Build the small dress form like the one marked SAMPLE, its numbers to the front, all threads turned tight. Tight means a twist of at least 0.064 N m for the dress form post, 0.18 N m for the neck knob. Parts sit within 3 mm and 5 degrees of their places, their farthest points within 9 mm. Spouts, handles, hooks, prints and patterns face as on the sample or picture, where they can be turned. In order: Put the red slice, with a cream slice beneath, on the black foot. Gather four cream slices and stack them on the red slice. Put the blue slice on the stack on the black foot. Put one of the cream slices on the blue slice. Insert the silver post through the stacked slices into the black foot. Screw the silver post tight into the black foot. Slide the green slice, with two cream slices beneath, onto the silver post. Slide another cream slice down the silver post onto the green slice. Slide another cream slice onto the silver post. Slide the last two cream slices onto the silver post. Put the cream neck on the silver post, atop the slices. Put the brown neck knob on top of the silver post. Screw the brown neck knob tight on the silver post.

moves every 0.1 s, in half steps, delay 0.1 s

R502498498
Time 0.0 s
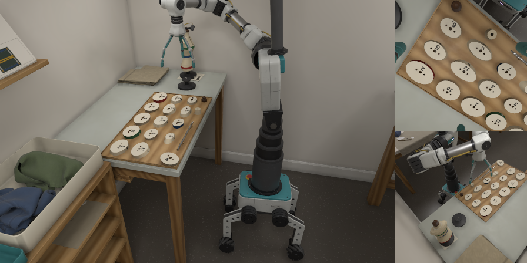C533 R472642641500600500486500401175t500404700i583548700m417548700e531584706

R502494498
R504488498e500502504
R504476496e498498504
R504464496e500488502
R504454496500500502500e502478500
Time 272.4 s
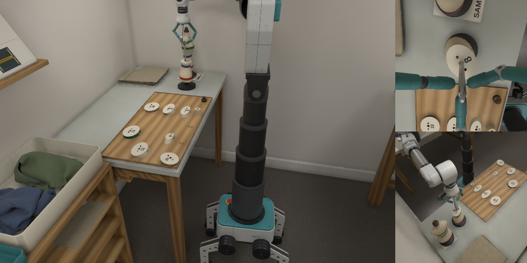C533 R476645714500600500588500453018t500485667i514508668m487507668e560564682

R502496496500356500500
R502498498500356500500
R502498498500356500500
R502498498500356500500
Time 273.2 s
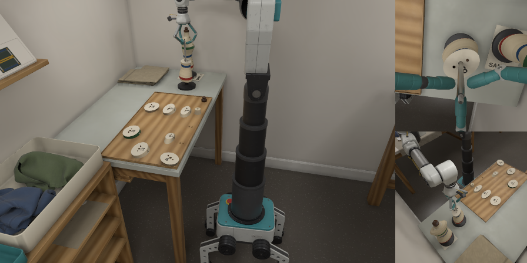C533 R476645714500600500543500590018t500485667i514508668m487507668e560564682

R502496498500356500500
R504496498500356500500
R504496496500358500500
R502496496500364500500
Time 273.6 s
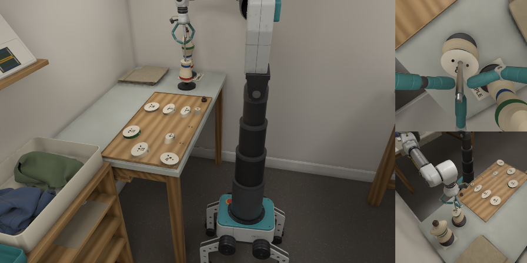C533 R476645714500600500464500593018t500485667i514508668m487507668e560563682

R502496496500402500500
R502498496500444500500
hold
Rt500502500i497499500m503499500
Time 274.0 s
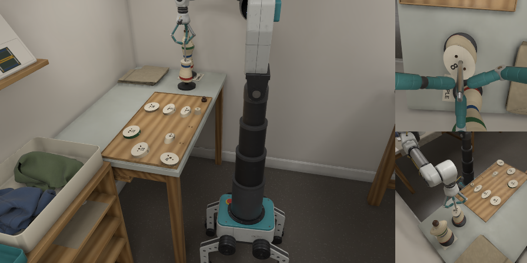C533 R476645714500600500423500563018t500485667i514508668m487507668e560563682

R502496498t500505500i495498500m504498500
Ri495498500m504498500
Rt500505500i496497500m504497500
Rt500499500i496497500m504497500
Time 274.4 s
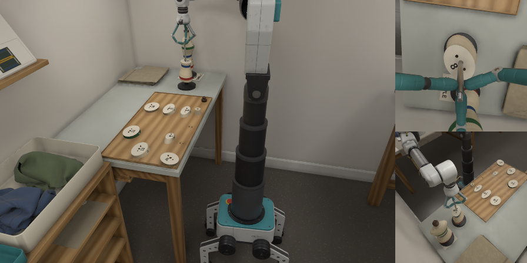C533 R476645714500600500422500562009t500489668i509506668m491505667e560563682

Rt500501500i500499500m501500500
Rt500508495i491495494m509495494
Rt500517489i483490487m517491487
R502496496500508500500t500521484i476487481m523487482
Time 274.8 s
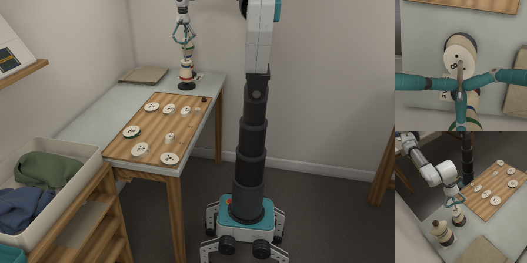C533 R476645714500600500422500562005t500490667i507504667m493504667e560563682

R502496496500544500500t500520486i477487482
R502494496500588500500t500519487
R502494496500620500500
R502494496500636500500
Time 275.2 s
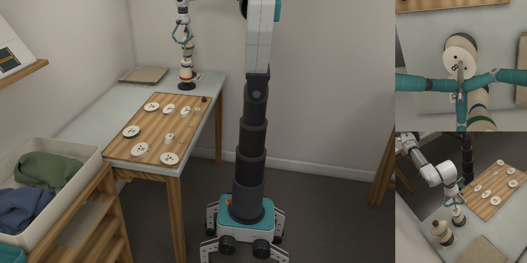C533 R476645714500600501450499587005t500491666i507504667m493505667e561563682

R502494496498642500500
R502494496498644500500
R500494496500644500500
R500494496500644500500
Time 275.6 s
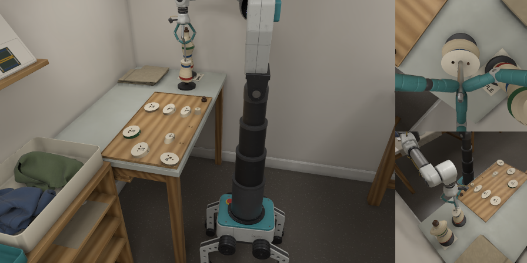C533 R477645714500600500528500596005t500491666i507505667m493505667e560563682

R500494496500644500500
R500494496500644500500
R500494496500644502500
R500494498500644502500
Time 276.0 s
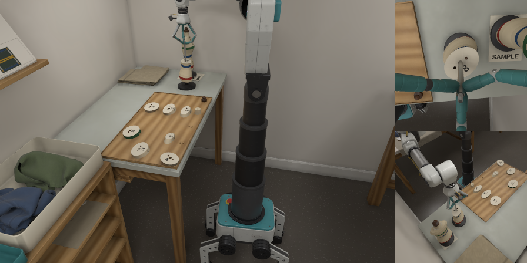C533 R477645714501600500589499546005t500492666i507505667m493505667e560563682

R500494498500644502500
R500494498500644500500t500518488m523485482
R500494498500644500500
R500494498500644500500
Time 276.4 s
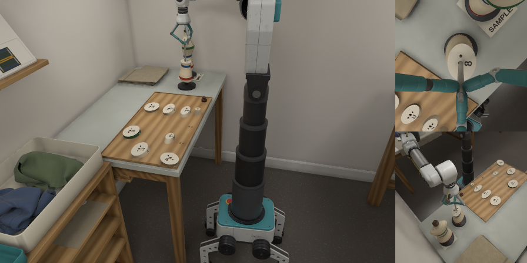C533 R477645714501600500597499478005t500491666i507505667m493505667e560563682

R500494498502644502500
R500496498502644502500
R500494498502644502500
R500494498500644500500
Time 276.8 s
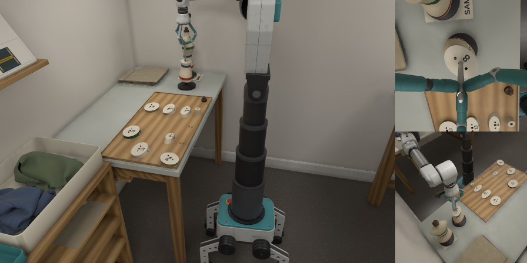C533 R477646714500600500542500409005t500491666i507505667m493505667e560563682

R500494498500644500500
R500494498500644500500
R500494500502644500500
R500494500502644500500t500517489i476487481
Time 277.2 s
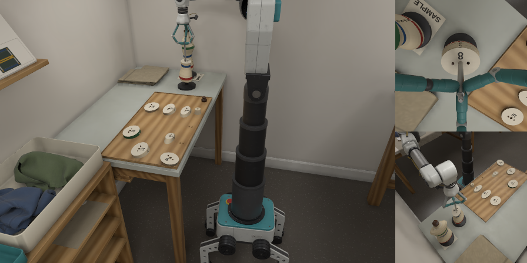C533 R476646714500600499464499407005t500491666i508505667m493505667e560564682

R502494498502644500500
R502494498502644500500
R502494498502644500500
R502494498500636500500
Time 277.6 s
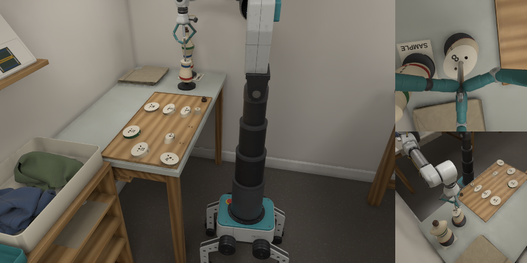C533 R476646714500600500407500462005t500491666i507505667m493505667e560564682

R502494498500598500500
R502494498500556500500
hold
hold
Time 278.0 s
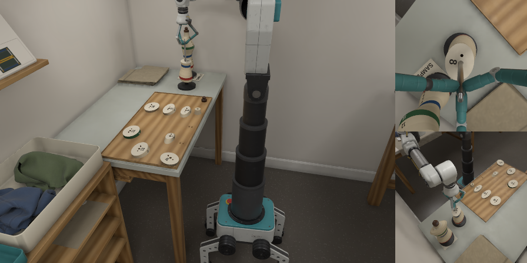C533 R476646714500600500400500504005t500491666i507504667m493505667e561564682

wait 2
Rt500509495i487493492m512492492
Rt500499500i499500500m501500500
Ri501500500m499500500
Rt500499499i501501500m499501500
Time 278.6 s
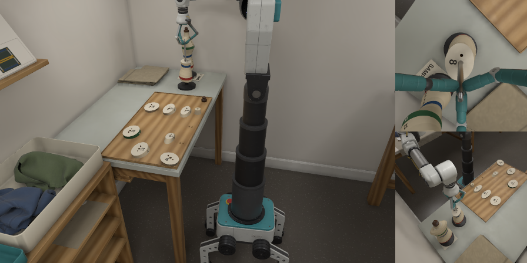C533 R476645714500600500400500505006t500489667i508505667m493505667e561564682

Rt500499500i501501500m498501500
Rt500498500i502501500m498501500
Rt500496500i503502500m497502500
Rt500497499
Rt500499500i502501500m497501500
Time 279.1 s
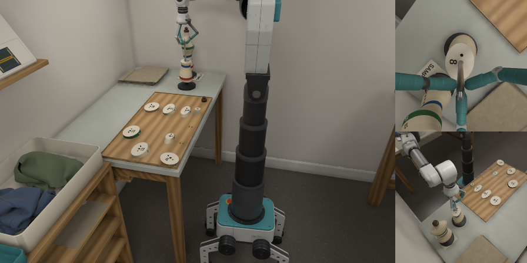C533 R476645714500600500400500505014t500485666i511507668m489507667e560564682

Rt500500501
R502498496500476500500i501500500
R502498496500434500500
R502498498500394500500
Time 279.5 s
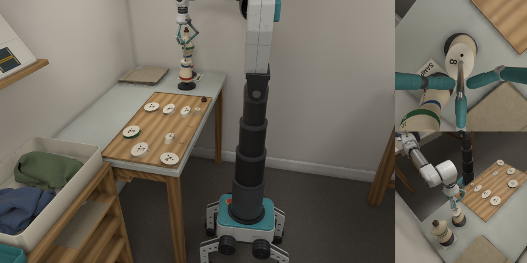C533 R476645714500600500400500492017t500485667i513507668m487507667e560564682

R502496498500370500500e494498500
R502496498500360500500
R502496498502358500500
R502496496500356500500
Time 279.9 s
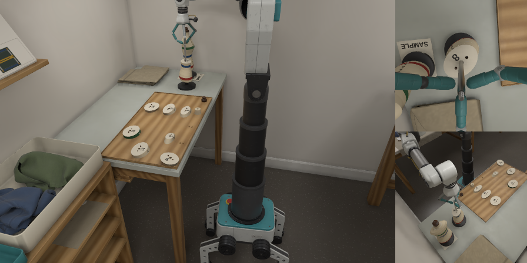C533 R476645714500600500432500426017t500485667i513507668m487507667e560563682

R504496496500356500500
R502496496500356500500
R502498496500356500500
R502498496500356500500
